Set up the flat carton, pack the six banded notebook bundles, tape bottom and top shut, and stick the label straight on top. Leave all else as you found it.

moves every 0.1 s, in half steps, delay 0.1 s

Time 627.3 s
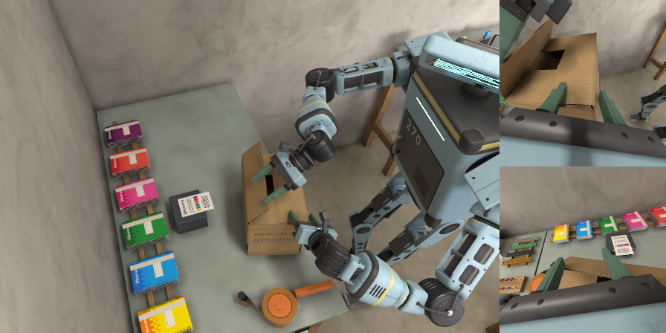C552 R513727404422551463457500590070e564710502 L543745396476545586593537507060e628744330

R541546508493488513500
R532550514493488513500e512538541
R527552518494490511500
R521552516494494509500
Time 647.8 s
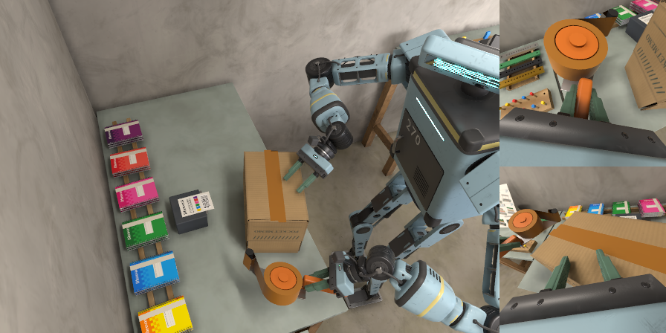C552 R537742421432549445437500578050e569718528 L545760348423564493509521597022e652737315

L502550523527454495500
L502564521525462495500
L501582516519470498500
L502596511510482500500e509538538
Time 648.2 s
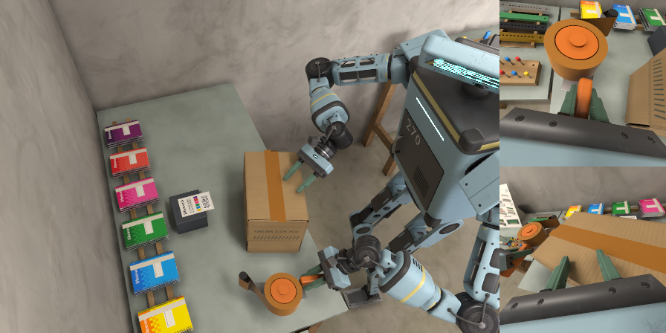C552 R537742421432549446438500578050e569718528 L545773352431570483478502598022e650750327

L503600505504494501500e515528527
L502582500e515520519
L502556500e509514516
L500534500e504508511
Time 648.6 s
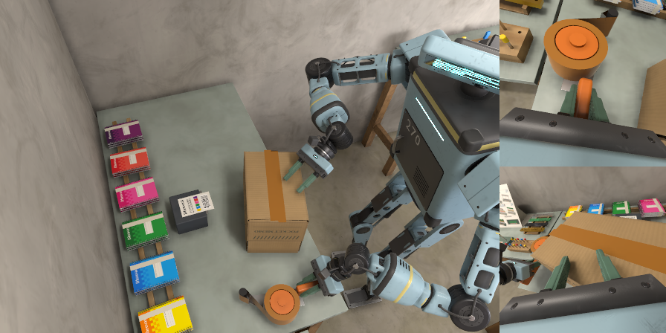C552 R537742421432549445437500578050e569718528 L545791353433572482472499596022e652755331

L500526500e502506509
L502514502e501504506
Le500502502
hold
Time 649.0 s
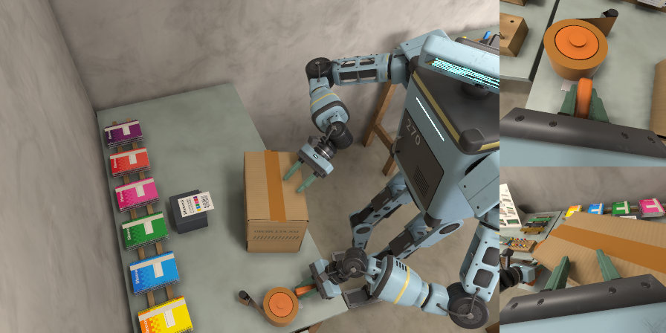C552 R537742421432549446437500578050e569718528 L545796353432571481472499596022e653756332

L502506500
L502504500
L501470494
L502426488
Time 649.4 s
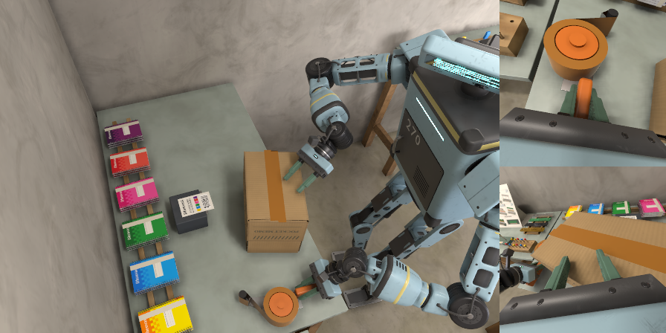C552 R537742421432549445437500578050e569718528 L545795353433571481473499596022e653755331

L497390483498502502500
L497384483493506503500
L497392485485518503500e486450455
L496406487477534504500
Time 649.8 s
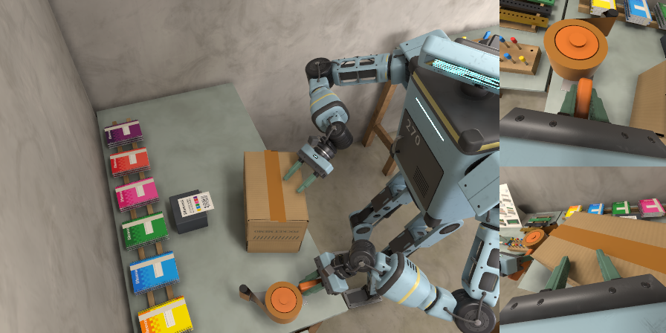C552 R537742421432549445437500578050e569718528 L545775350432571482476501597022e651750326

L496420487473544505500
L498432489471546504500
L498434491469548504500
L498436491469548504500
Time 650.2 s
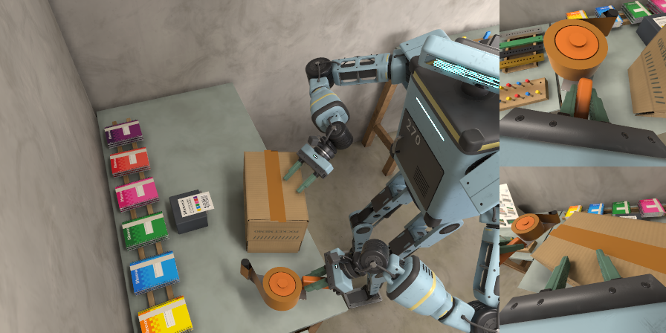C552 R537742421432549446437500578050e569718528 L545757347426567493513524596022e651733312

L498434491470548506500
L500436492470546506500
L498436491470546506500
L493438493470544508500
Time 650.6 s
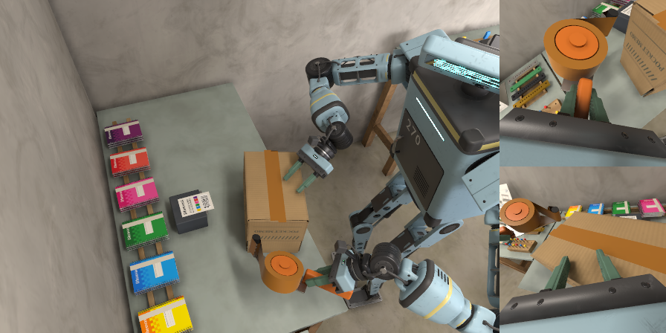C552 R537742421432549446437500578050e569718528 L545744346424565506545545577022e653720305

L487438495467544514500
L482442500466542518500
L477442502466540520500
L473444503467540524500
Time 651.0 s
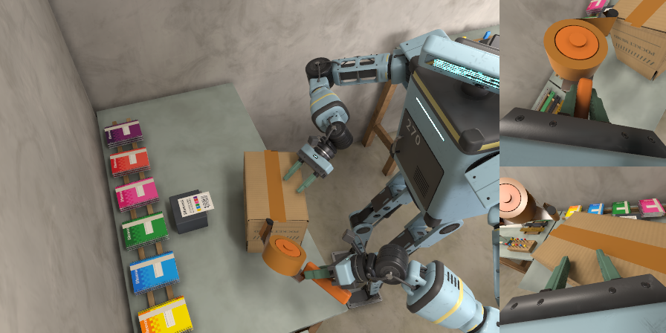C552 R537742421432549446437500578050e569718528 L541731346421560515559566545022e652713303

L471446504469538524500
L473446505467538524500
L472446507467540524500
L472446507467540524500
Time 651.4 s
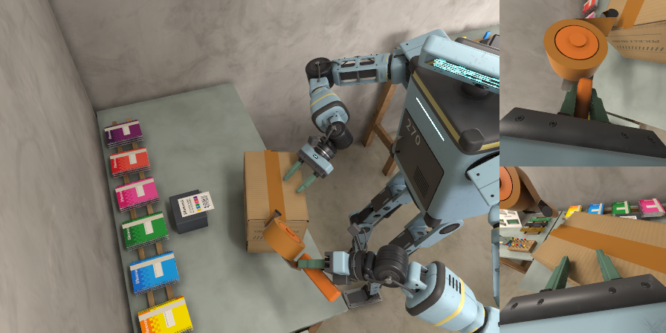C552 R537742421432549446437500578050e569718528 L535720347418551526555583508022e649710303

L474446507469538524500
L475446505469538524500
L475446505467538524500
L474448507467538524500
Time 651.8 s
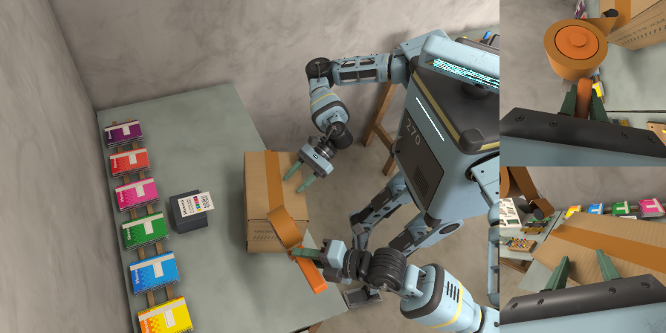C552 R537742421432549446438500578050e569718528 L531710348419546537540589477022e645709304

L474448507469540524500
L474450507469540524500
L477456526468534520500
L482466551468526516500
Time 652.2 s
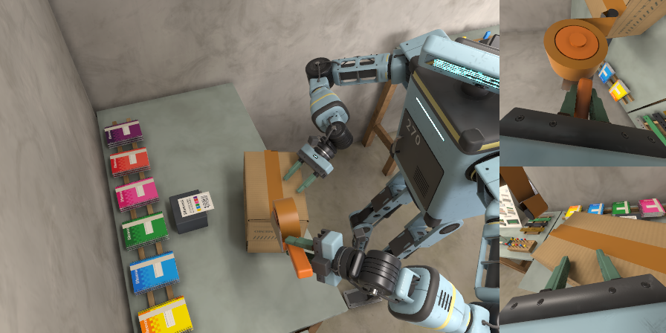C552 R537742421432549446438500578050e569718528 L525699350425544549513583446022e636708306

L486482581474518509500
L493498600479508504500
L495506607482502500500
L496506605482500500500
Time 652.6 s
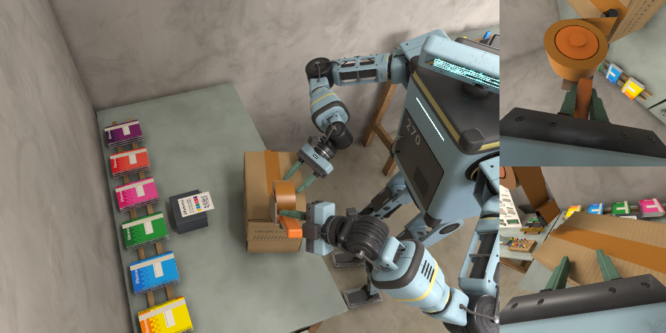C552 R537742421432549446438500578050e569718528 L523697368427550547503570429022e625707311

L497502569488500500500
L501500529
L502498500
hold
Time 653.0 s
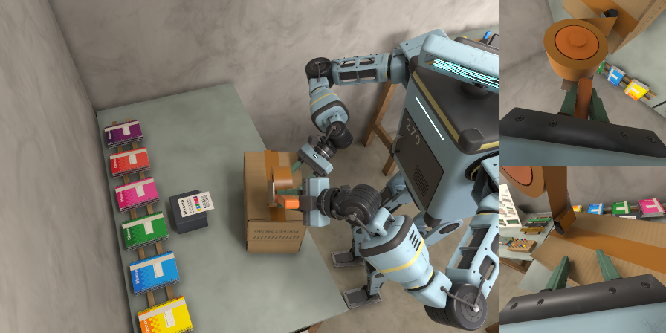C552 R537742421432549445437500578050e569718528 L523698380427554542503564423022e617706317

hold
hold
hold
L500498500
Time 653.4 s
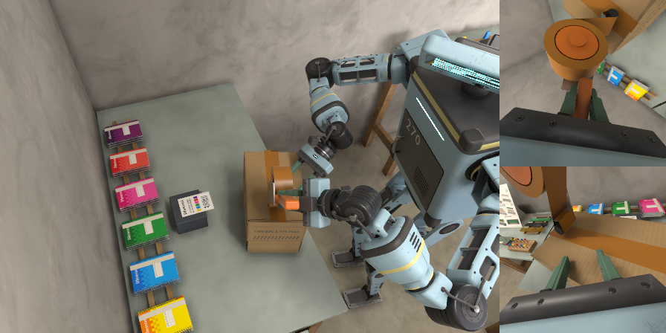C552 R537742421432549445437500578050e569718528 L523698380427554542503564423022e617706316

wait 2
L502510513500500500500
L502520521496500501500
L502526519
L502520502500502500500
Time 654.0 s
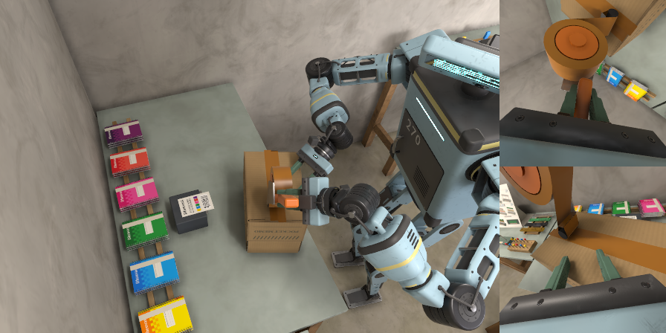C552 R537742421432549445437500578050e569718528 L523701383427555541503562422022e616707317

L502518478502502498500
L502518458502500498500
L502518449502500498500
L500516447500500498500
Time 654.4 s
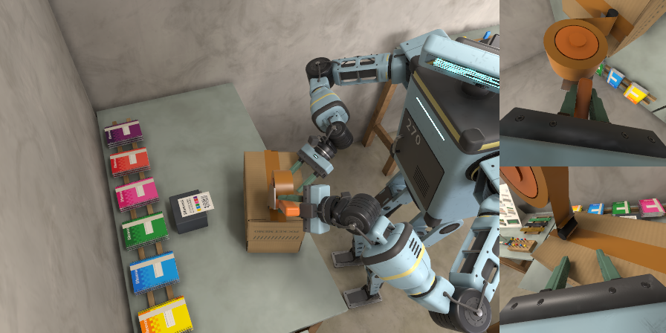C552 R537742421432549445437500578050e569718528 L523703377427551545502568427022e621709314

L500516447500500498500
L500516449500500500500
L501520451504498499500
L501524455508498500500
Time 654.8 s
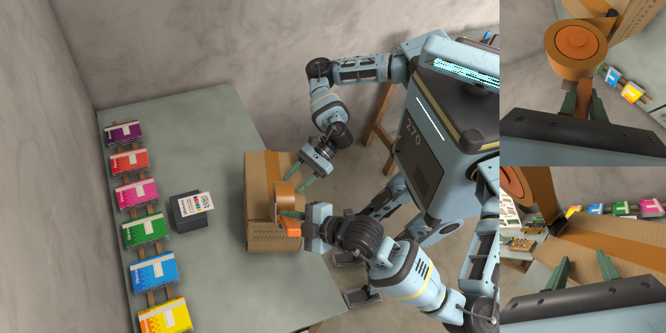C552 R537742421432549445437500578050e569718528 L524704368427548548502572430022e626710312

L500526459510500500500
L501528462510500500500
L501528465508500500500e522504490
L500530469508500500500
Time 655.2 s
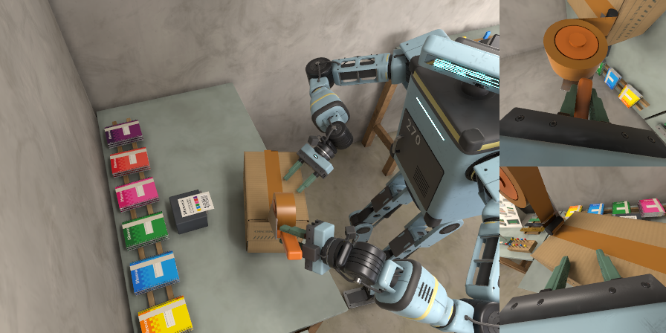C552 R537742421432549445437500578050e569718528 L524708360427541554502581441022e632713309

L501534472508500500500
L501536476508500500500
L500538480506500499500
L501538484504500499500
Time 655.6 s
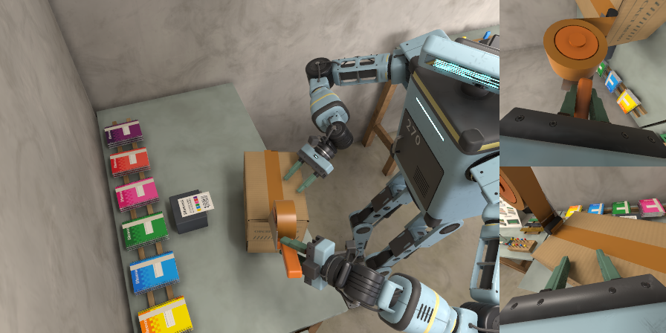C552 R537742421432549445437500578050e569718528 L524713354426532559501589454022e637717308

L500540490500502498500
L499540494498502498500
L500542498498502498500
L502542500498502498500
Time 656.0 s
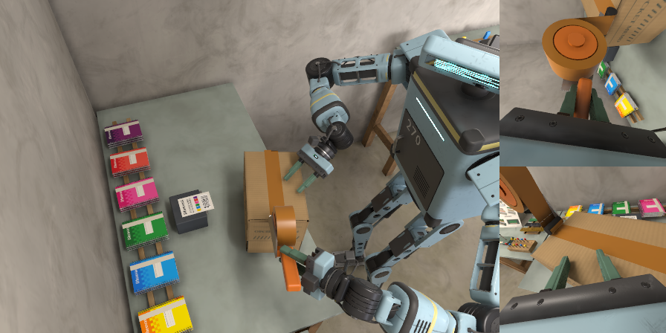C552 R537742421432549445437500578050e569718528 L524718352426525562501593463023e639722309

L502532500
hold
hold
L499510506482504497500
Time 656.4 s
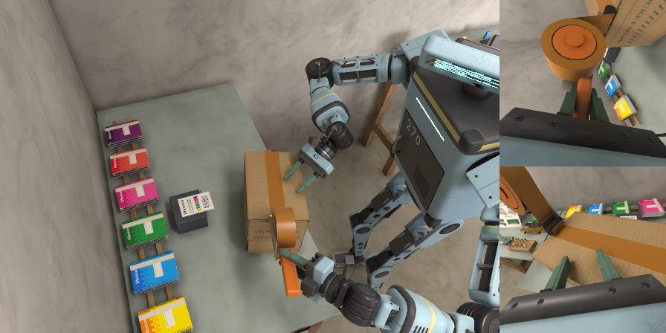C552 R537742421432549445437500578050e569718528 L524719351425523562500594466023e640723310

L499500504478504496500
L500494502476502495500
L502494498478502496500
L503506493486502497500
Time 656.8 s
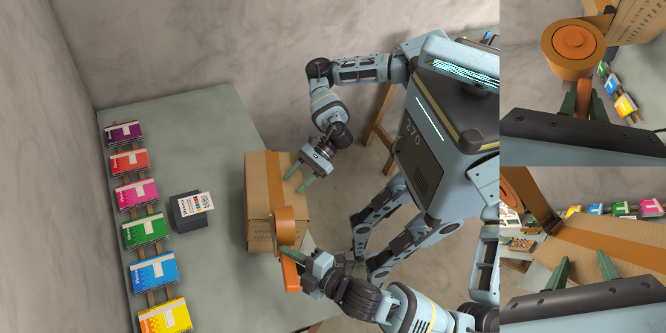C552 R537742421432549445438500578050e569718528 L524717352426529561501591459023e639720309

L502522492494502499500
L501530496500502498500
L499530504502502498500
L499512504510500502500
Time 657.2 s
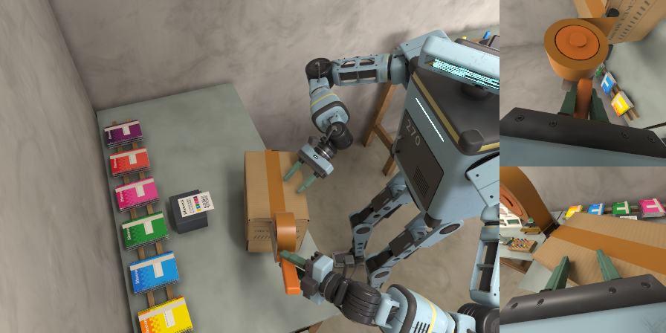C552 R537742421432549445437500578050e569718528 L524721351427530561502591458022e639722309

L501516506510500500500
hold
hold
L500500502
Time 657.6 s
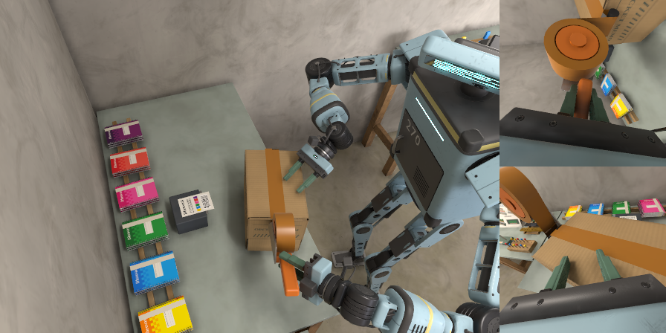C552 R537742421432549446437500578050e569718528 L524723351427528562502592460022e640723310

hold
hold
L499508504506500501500e502500500
L499516504e504506503
L502520502506500499500
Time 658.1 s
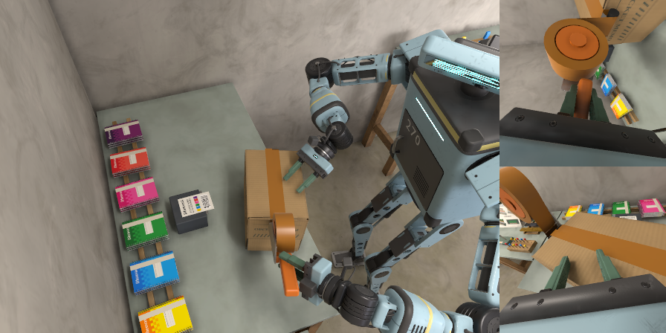C552 R537742421432549446438500578050e569718528 L524725352426527562501592461022e640723310

L502520502
L500518502506500501500
L499520504506500501500
L499520504
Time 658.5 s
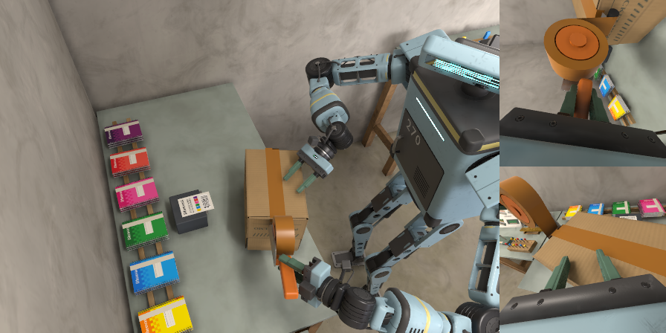C552 R537742421432549446437500578050e569718528 L524729351426527562501593462022e641725311

L500518502506500499500
hold
L500502502
L499498504
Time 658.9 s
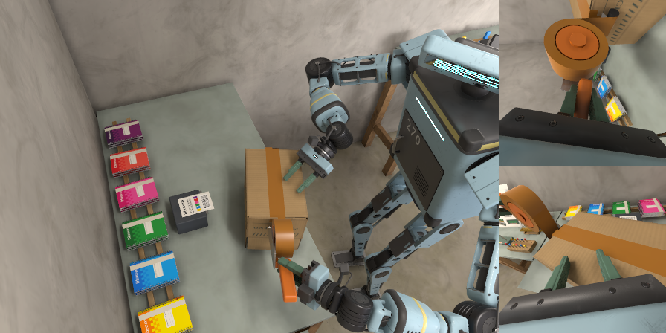C552 R537742421432549446437500578050e569718528 L524732351426526563502593464022e641728312

hold
L498494508500502500500
L496474530484502501500
L494452552464504499500
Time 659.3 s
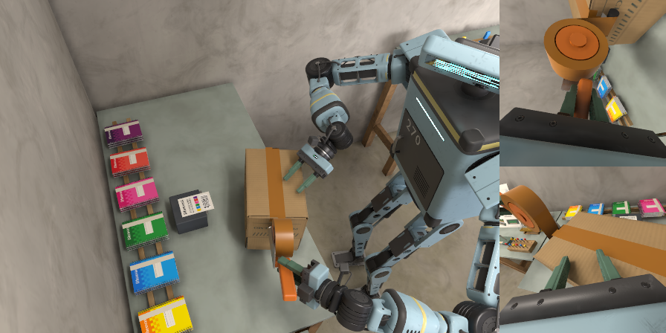C552 R537742421432549446437500578050e569718528 L524731354427530561502590457022e640725311

L494442562455504499500
L494446562457504500500
L495456558462502499500
L497462556465502499500
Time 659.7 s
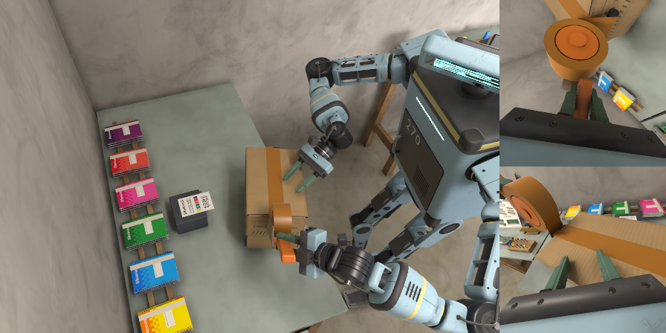C552 R537742421432549446438500578050e569718528 L523721365428549550501572430022e633716310

L499468555465500499500
L500470551469500500500
L499478535484500501500
hold
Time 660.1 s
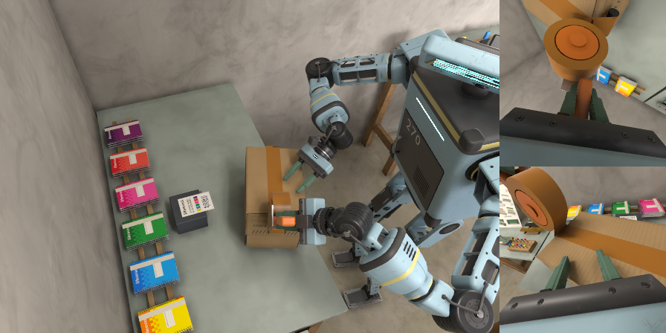C552 R537742421432549446438500578050e569718528 L522715375428561534502550413022e621710314

hold
hold
L497490461516502501500
L493480419530502502500
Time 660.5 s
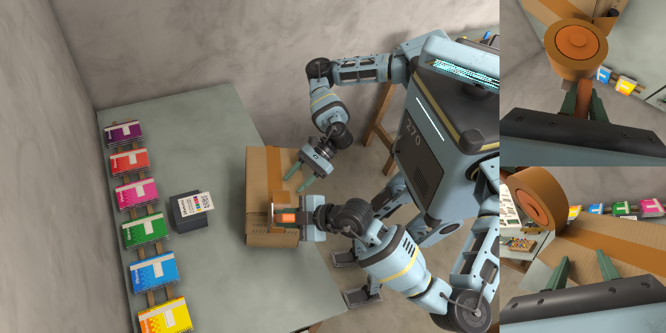C552 R537742421432549445437500578050e569718528 L522714374429560537501553415022e622710314

L494476395542500502500
L498478396549498501500
L500480404553496500500
L502484417553494498500
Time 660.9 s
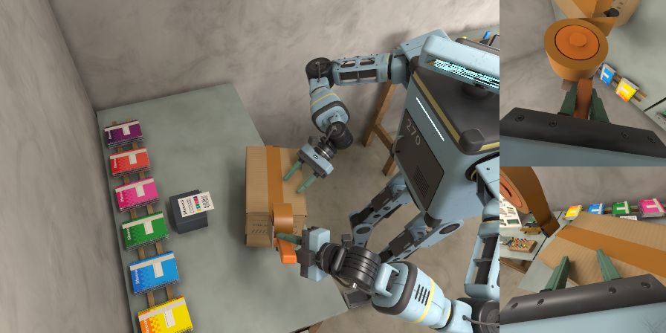C552 R537742421432549445437500578050e569718528 L522710354428546553500575434022e630711309

L509498434553486492500
L515514452548476485500e544506484
L521530474541470477500
L528538491534466474500
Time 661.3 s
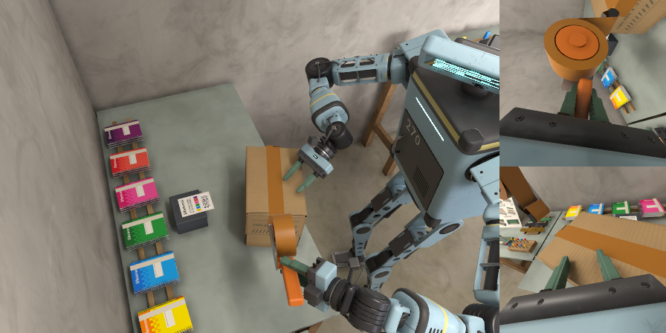C552 R537742421432549445437500578050e569718528 L524711341424531557513593467022e639714307

L531542500532466472500
L530544502532466472500
L530546502534464470500
L530546502534466470500
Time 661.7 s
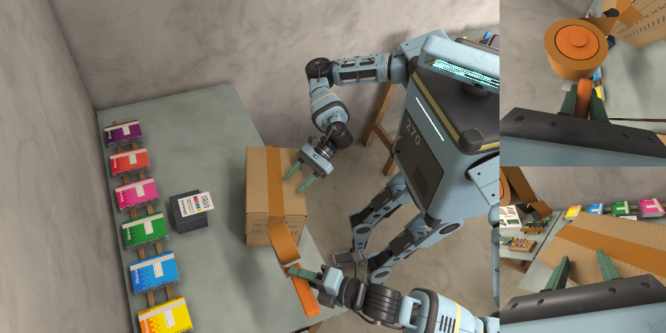C552 R537742421432549445437500578050e569718528 L531722340417538541541591500022e651709302

L532546502534466470500
L532546502532464472500
L532546502532464472500
L532546504534464472500
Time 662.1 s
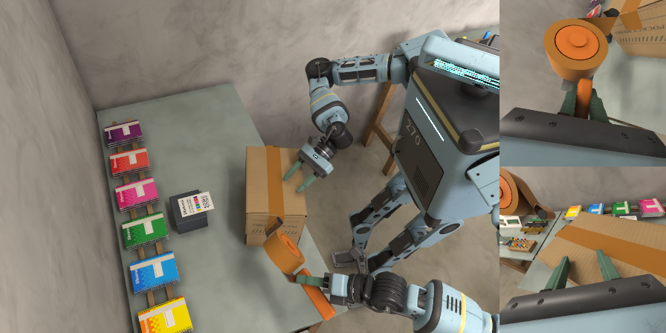C552 R537742421432549445437500578050e569718528 L538733341417549529556576533022e656707301

L530546504534464474500
L526546505533462476500
L518546510534460480500
L511548516533456486500
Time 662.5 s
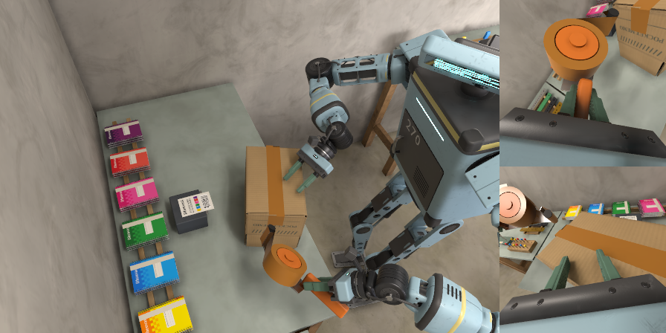C552 R537742421432549445437500578050e569718528 L543742341421558519556557561022e658708301

L504546519531454490500
L502546521530454494500
L500546522529454496500
L502548521529452496500
